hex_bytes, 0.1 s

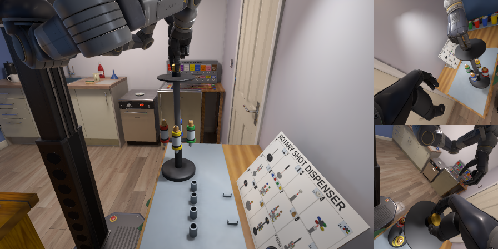R -40 90 700, 0 100 0, -25 0 97, 24, tips 15 28 124, 24 66 125, 6 67 125, -10 40 60, -21 40 54. L -42 32 951, 0 100 0, -80 0 60, 44, tips 15 -17 124, 23 -76 125, 7 -76 125, -10 -40 66, -22 -39 60. Base. Camera 565, 0 42 91, 100 0 0

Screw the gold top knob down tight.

8007FF80A7F77FEA40E7B8088187F78008008008037F37F68008008008008008008008008008008008008AC800800800800800800800800800800800800800800800800800800
